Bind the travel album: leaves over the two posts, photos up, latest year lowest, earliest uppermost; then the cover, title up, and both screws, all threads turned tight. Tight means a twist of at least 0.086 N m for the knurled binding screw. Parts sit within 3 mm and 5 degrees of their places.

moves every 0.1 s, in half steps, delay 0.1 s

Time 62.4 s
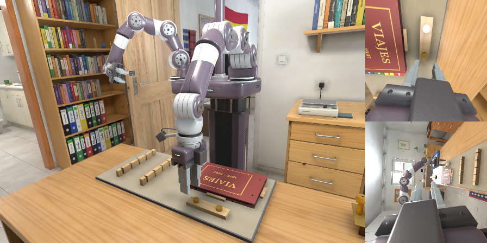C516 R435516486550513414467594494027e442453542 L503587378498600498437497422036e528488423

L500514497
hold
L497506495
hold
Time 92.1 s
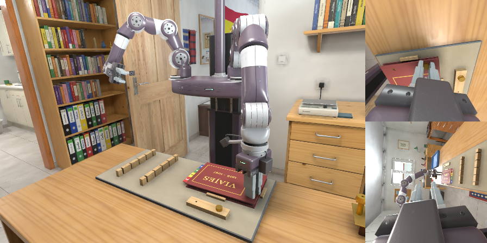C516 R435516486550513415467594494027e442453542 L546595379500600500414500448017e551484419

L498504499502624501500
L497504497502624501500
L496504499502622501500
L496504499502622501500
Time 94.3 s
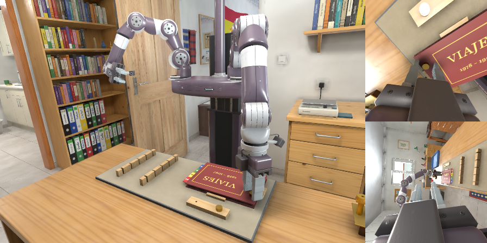C516 R435516486550513414467594494027e442453542 L545595379500600500477500597037e551484419

hold
L500498497501490498500
L498490499501474498500
L485480492500448500500
L468476485500422500500
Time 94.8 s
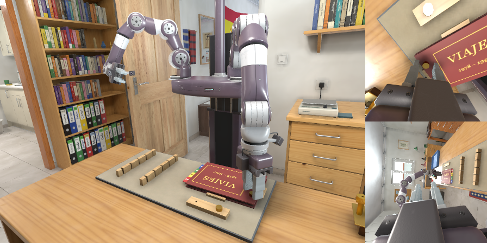C516 R435516486550513414467594494027e442453542 L546593379501600500469500595037e551483419

L444480472500402500500
L421492463501392498500
L411500456501390498500
L411502456498396499500
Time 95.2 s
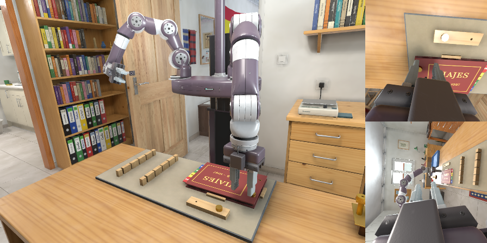C516 R435516486550513414467594494027e442453542 L535589375500600500418500557037e546484419

L428504464498416499500
L450508475500442500500
L472512483499468502500
L486512488499486502500
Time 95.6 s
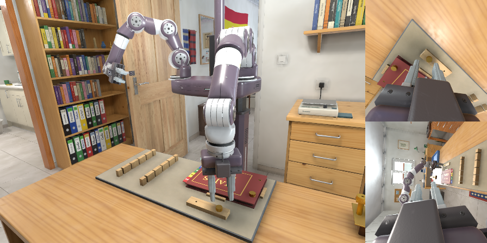C516 R435516486550513414467594494027e442453542 L521589369501600501400501499037e538493419

hold
hold
L497506495
L498510493
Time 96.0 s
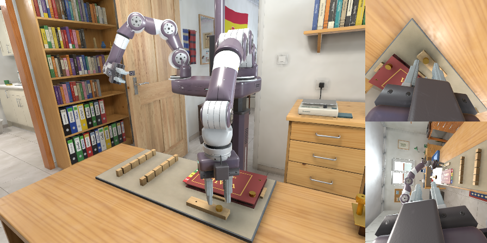C516 R435516486550513414467594494027e442453542 L519590368500600500400500493037e537495419

L498516493
L498528490
L496536489
L496532489
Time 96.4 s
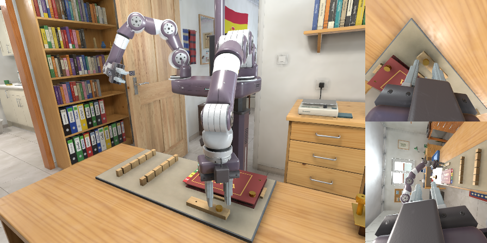C516 R435516486550513414467594494027e442453542 L519592368500600500400500493037e537498418

L496522489
L497514492
L497508492500500500464
hold
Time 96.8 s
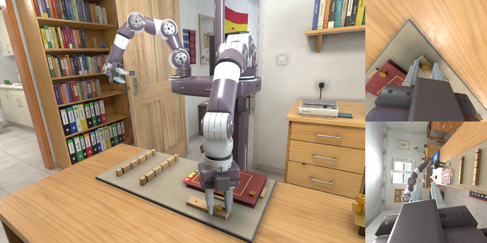C516 R435516486550513414467594494027e442453542 L519596367500600500400500493037e537503418

hold
hold
L497504495
L497494495500492500500
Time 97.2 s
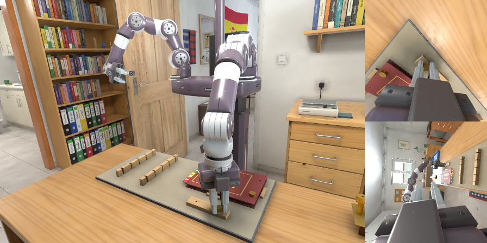C516 R435516486550513414467594494027e442453542 L519596367500600500400500493017e538503418

L501480496500476500500
L512470508500444500500
L525470520500414500500
L542480534501394498500
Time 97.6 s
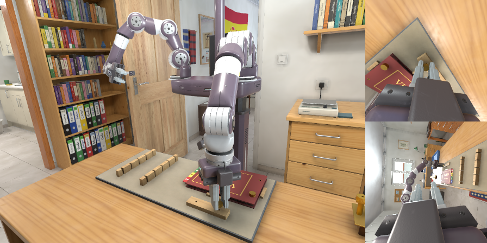C516 R435516486550513415467594494027e442453542 L521592368500600500404500473017e538497418

L557494545501386498500
L560500550501386498500
L558502549501386498500
L555502546501390498500
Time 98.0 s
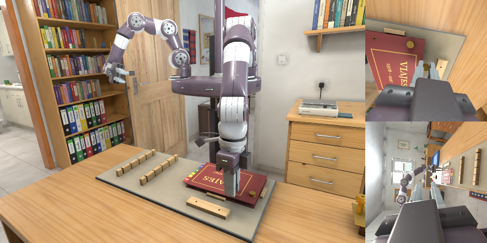C516 R435516486550513415467594494027e442453542 L532589377499600500451499413017e543483420

L555502543501394498500
L554502545501394498500
L557502547501388498500
L557500547501386498500
